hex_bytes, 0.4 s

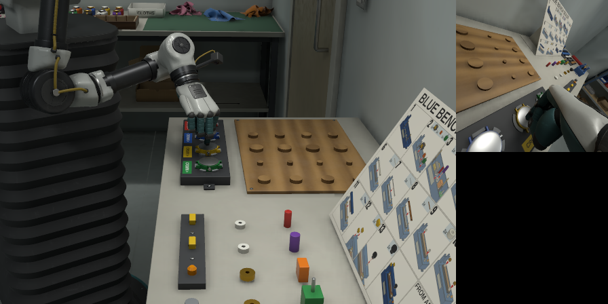R -40 510 1255, 3 100 -1, 55 -2 -84, 0, tips 21 43 80, 18 44 123, 6 44 74, -10 40 66, -22 39 59. Base. Camera 551, 1 39 92, 100 -2 0

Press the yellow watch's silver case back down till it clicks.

81E7FF6FA8088007AAFFF800800800800800800800800800800800800800800800800800800
